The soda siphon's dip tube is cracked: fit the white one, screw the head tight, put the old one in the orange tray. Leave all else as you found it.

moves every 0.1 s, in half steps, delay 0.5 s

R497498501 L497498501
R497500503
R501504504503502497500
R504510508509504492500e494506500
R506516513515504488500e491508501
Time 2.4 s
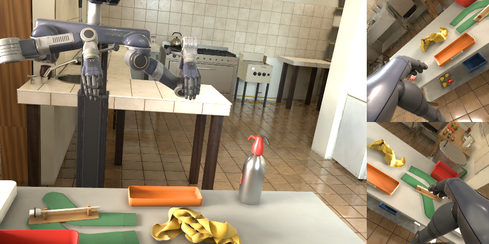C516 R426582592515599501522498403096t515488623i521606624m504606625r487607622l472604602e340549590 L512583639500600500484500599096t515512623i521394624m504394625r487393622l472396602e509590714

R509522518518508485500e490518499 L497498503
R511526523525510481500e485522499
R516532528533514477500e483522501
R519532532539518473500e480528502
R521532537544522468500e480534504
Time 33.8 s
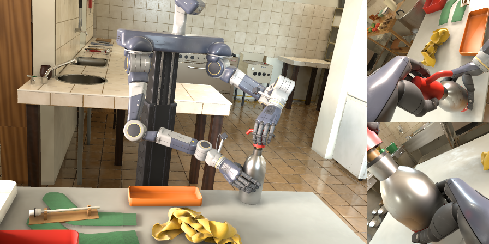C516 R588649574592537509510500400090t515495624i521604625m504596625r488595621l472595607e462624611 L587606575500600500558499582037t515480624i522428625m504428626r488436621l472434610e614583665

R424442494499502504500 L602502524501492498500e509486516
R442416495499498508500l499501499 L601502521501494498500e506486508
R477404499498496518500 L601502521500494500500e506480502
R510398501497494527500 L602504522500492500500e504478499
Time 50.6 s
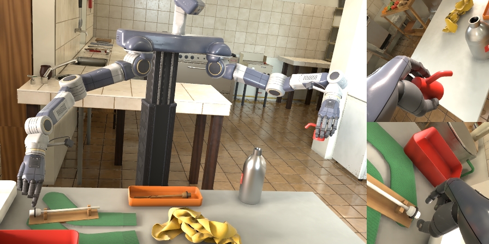C516 R396654504488599496532500405023t515520625i516573626m506544574r490540566l478539560e396582605 L649598588500600501545499589037t515481624i521429625m504429626r488436621l472434610e620567669

hold
hold
Rt500504500i500494500
Rt500512500i500486500
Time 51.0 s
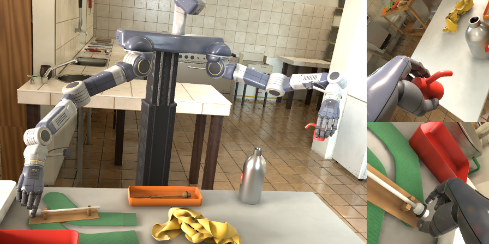C516 R396662503488599496533500405023t515520625i516573626m506544574r490540566l478539560e401588602 L649598588500600501545499589037t515481624i521429625m504429626r488436621l472434610e620567669

Ri500486500
Rt500512500i500492499
Rt500502499i501495498
Rt500506498i501491497m500500499r500501499l501500499
Rt501510496i502485495m500500497r500500497l501500497
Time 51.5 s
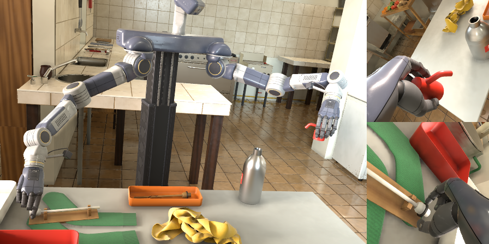C516 R395663503488599496533500405022t515521625i516572626m506544574r490540566l478539560e401588602 L649598588500600501545499589037t515481624i521429625m504429626r488436621l472434610e620567669

Rt501514495i502485495
R501494503m500500497r500500497
R499482502m500500497r500500497l501501497e494486498
R501464503m500500497e486478504
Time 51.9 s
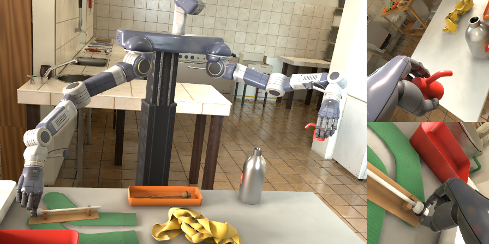C516 R395663503488599496533500405006t515531625i515561626m506544574r490540566l478539560e401588602 L649598588500600501545499589037t515481624i521429625m504429626r488436621l472434610e620567669

R509440503497498501500m500500497r500500497e475466511
R524422504497496503500m500500497r500501497l500500498
R547418503491494508500
R573426503488492511500m500500497r500501498l500500498
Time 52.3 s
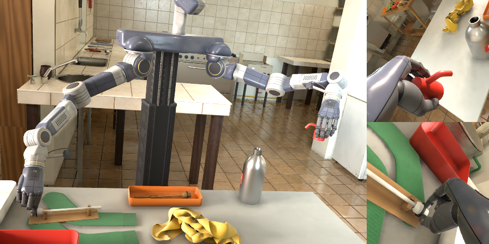C516 R396663503488599496533500405005t515531624i516558625m506544571r490540563l479539557e401588602 L649598588500600501545499589037t515481624i521429625m504429626r488436621l472434610e620567669

R587432504485492512500e480450508
R591432505485490512500e486444497
R593434506485490512500m500501498r500501498l500501499e494454492
R590436507485490512500e503470486
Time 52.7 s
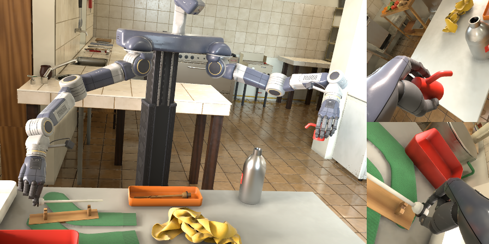C516 R398651503487599495534499406005t515531624i516558625m507544568r490540560l479540554e396581605 L649598588500600501545499589037t515481624i521429625m504429626r488436621l472434610e620567669

R590436507485490512500e505474485
R592436510485490514500t502514496m500500499r499502499l500501499
R593438512485490514500
R592438514483490513500
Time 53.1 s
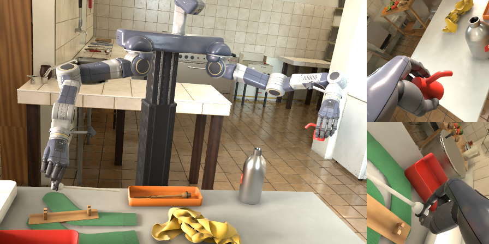C516 R415635503478596483540493409005t515531624i516558625m507544565r490541558l479540552e391570608 L649598588500600501545499589037t515481624i521429625m504429626r488436621l472434610e620567669

R592440516483490513500
R591442518485490514500e529484459
R592444522485490514500e534480455
R593446525482490515500e539482452
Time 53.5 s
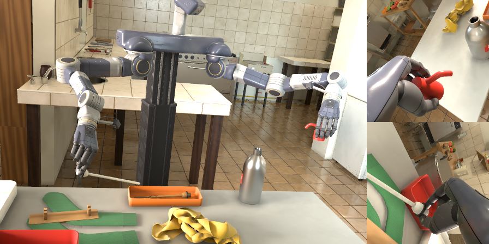C516 R435622504471591470548487413006t515531624i516558625m507545563r490542556l478541551e391564605 L649598588500600501545499589037t515481624i521429625m504429626r488436621l472434610e620567669

R592448527482488515500e544484451
R592448527484488516500e551478448
R593450531484490516500e558478446
R594452536482490515500e568476447
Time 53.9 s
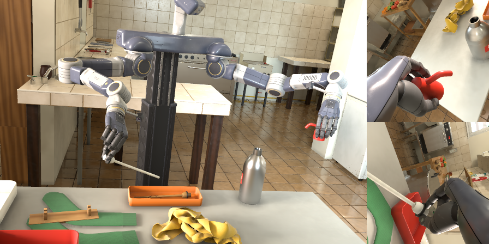C516 R455608507464583457556482419005t515531624i516558625m507545563r490543556l478542551e396562598 L649598588500600501545499589037t515481624i521429625m504429626r488436621l472434610e620567669

R594454536482490515500e574474449
R593456537484488516500e577474454 Lt504471492
R592458541482488515500e584476458
R591460543482490515500e589478462
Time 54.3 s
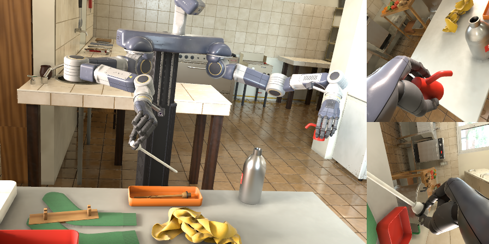C516 R475596512460572444565479427005t515531624i516558625m507545563r490543556l478542551e405558588 L649598588500600501545499589037t515481624i521429625m504429626r488436621l472434610e620567669

R590462545482490515500e593478468
R590464547482488515500e592476476
R590464551482488515500e601478483
R588466553482490515500e601480489
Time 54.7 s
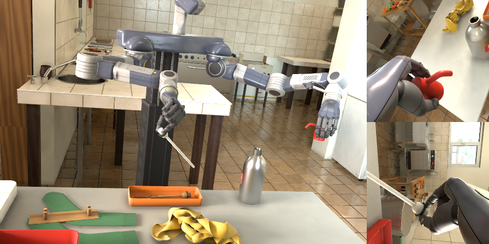C516 R496586519457559432573478435005t515531624i516558625m507545563r490543556l478542551e420552578 L649598588500600500545499589037t515481624i521429625m504429626r488436621l472434610e620567669

R587470555484490516500e598480497
R587470555484488516500e599484506
R587472556482488515500e597486512 Lt501471492
R585474560482488515500e595488517
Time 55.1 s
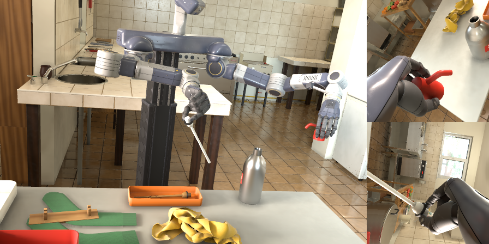C516 R516577528458544421581479445005t515531624i516558625m507545563r490543556l478542551e440547571 L650598588500600501545499589037t516481624i521429625m504429626r488436621l472434610e620567669

R585478562483488513500e593490525
R583478562483488513500e587494529
R582478563482488515500e587496536
R581480567482490515500e585496541
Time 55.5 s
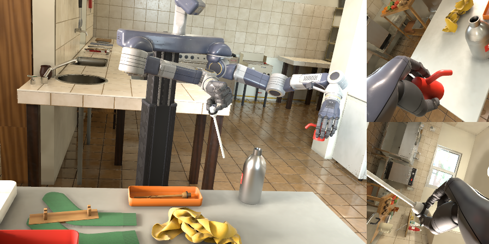C516 R536570539460529413587483454005t515531624i516558625m507545563r490543556l478542551e461543570 L650598588500600501545499589037t516481624i521429625m504429626r488436621l472434610e620567669

R580484569483488513500e580498546
R578486568485488514500e576502551
R575486565485488514500e568504550
R568488561485490512500e559506549
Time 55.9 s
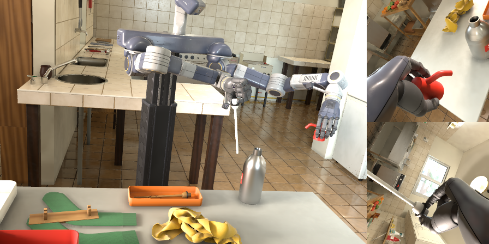C516 R556564552465513407592487464005t515531624i516558625m507545563r490543556l478542551e482540576 L650598588500600501545499589037t516481624i521429625m504429626r488436621l472434610e620567669

R550490546489492509500e544504540
R530494529494494506500
R510496514497496503500
R499498504
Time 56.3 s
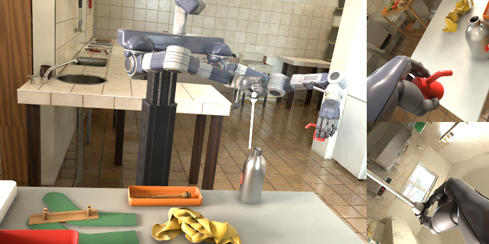C516 R574560567472497404596494473005t515531624i516558625m507545563r490543556l478542551e499539586 L650598588500600500545499589037t516481624i521429625m504429626r488436621l472434610e620567669

hold
hold
hold
hold
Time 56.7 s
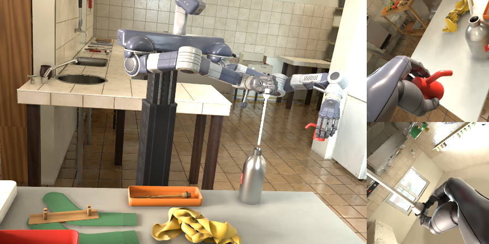C516 R587558577478487403598499478005t515531624i516558625m507545563r490543556l478542551e509540594 L650598588500600500545499589037t516481624i521429625m504429626r488436621l472434610e620567669

R495498503
R493500502
hold
hold
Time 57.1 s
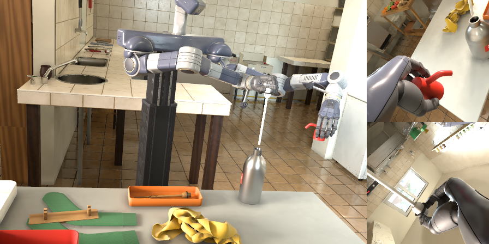C516 R587558577479486403598499479005t515531624i516558625m507545563r490543556l478542551e509540595 L650598588500600500545499589037t516481624i521429625m504429626r488436621l472434610e620567669

hold
R498508499502502501500
R499518496
R499528497502500501500
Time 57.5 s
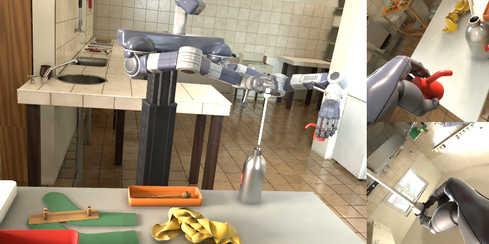C516 R587558577479486403598499479005t515531624i516558625m507545563r490543556l478542551e509540594 L650598588500600500545499589037t516481624i521429625m504429626r488436621l472434610e620567669

R498536499
R498548499
R497562501
R497578501e511544506
R496592501e515550511
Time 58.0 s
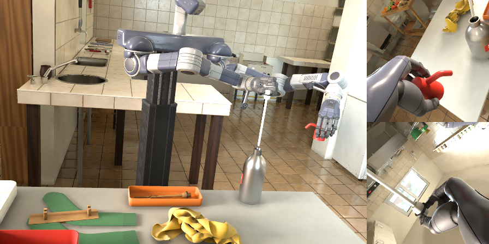C516 R587560577478487403598500478005t515531624i516558625m507545563r490543556l478542551e510541594 L650598588500600500545499589037t516481624i521429625m504429626r488436621l472434610e620567669

R496598501e515554513
R497598501
R497596501502500501500
R497590503
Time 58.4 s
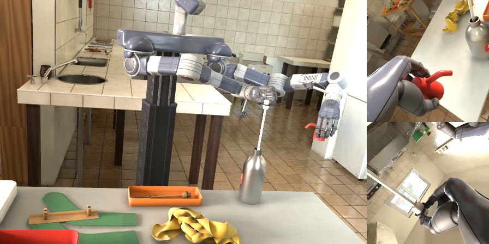C516 R588571577479488403598500478005t515531624i516558625m507545563r490543556l478542551e511548595 L650598588500600500545499589037t516481624i521429625m504429626r488436621l472434610e620567669

R495572503
R496552501
R496538501e504522514 Lt500471492m501512495
R497530501e506516515
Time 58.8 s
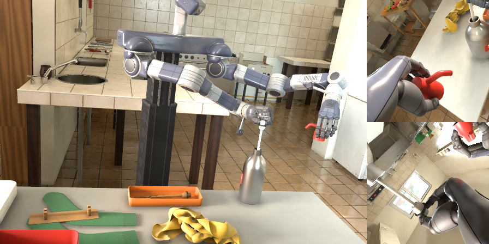C516 R588592576478487403598500478005t515531624i516558625m507545563r490543556l478542551e514560597 L650598588500600500545499589037t516481624i521429625m504429626r488436621l472434610e620567669

R497522501
R497516501
R496508501
R496502501i502488496 Lt504471492
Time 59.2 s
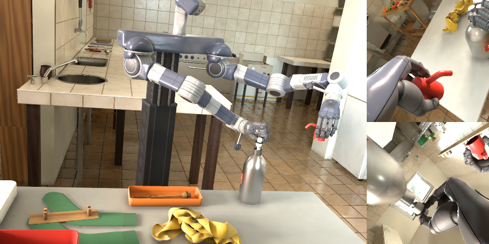C516 R588608577478488403598501478005t515531624i516558625m507545563r490543556l478542551e515571601 L650598588500600500545499589037t516481624i521429625m504429626r488436621l472434610e620567669

hold
hold
R497500501500498500500t501507498i501493498
R496500501500496500500t500499500i500499500
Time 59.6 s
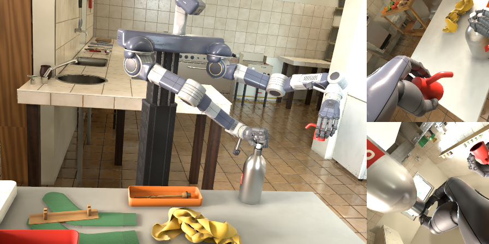C516 R588614577479488403598501478005t515531624i516558625m507545563r490543556l478542551e516574603 L650598588500600500545499589037t513481624i521429625m504429625r488436621l472434610e620567669

R496500501500496500500t500498500i500501500
R497498501t501497500i500502500
R500492513500502500500t501497500i500504499
R502480524500504500500t501492500i500510499m500500502r500499502l500499501
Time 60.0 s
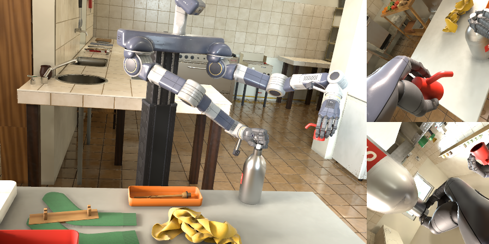C516 R588614577479488403598500478005t515532624i516559625m507545563r490543556l478542551e516574603 L650598588500600500545499589037t515481624i521429625m504429625r488436621l472434610e620567669

R505452535501504496500t500484500i499518500m500501504r501496504l501497503
R503432541507502492500t500482500i500520500m500499505r500499505l501498505
R495444528514502484500t500487500i500515500m499500506r500499503e504466495
R487466508521504475500m499500505r500501505l500500502
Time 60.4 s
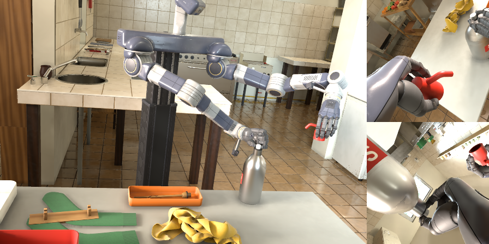C516 R588614577481488403598501481009t514529624i516560626m507545563r490543556l478542551e515574602 L650598588500600500545499589037t515481624i521429625m504429625r488436621l472434610e620567669

R486482497524504472500m500499505l500501503
R485486495524504472500m500499504
R483488494522502472500r500500502
R483490494523502470500l500500501
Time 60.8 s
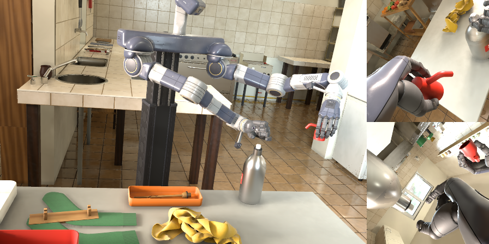C516 R589606583479491403598498479031t515515624i515577625m507545566r490540559l478539554e517570604 L650598588500600500545499589037t515481624i521429625m504429625r488436621l472434610e620567669

R483492494525504470500m500500501
R482494496524504472500r500499501l500499501e482500479
R483494494524504472500
R483494494524504472500
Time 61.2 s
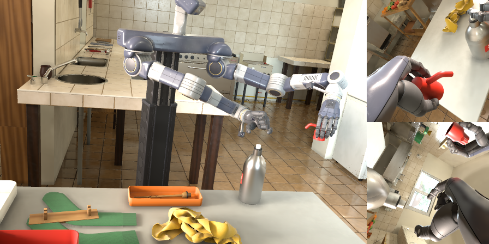C516 R587601584476512404595484475040t515509624i515584625m506544573r490541564l478540557e515566599 L650598588500600501545499589037t515481624i521429625m504429625r488436621l472434610e620567669

R481498494524504472500l501500501
R481500494524504472500
R481500494523502470500
R481502494523502470500e470512477
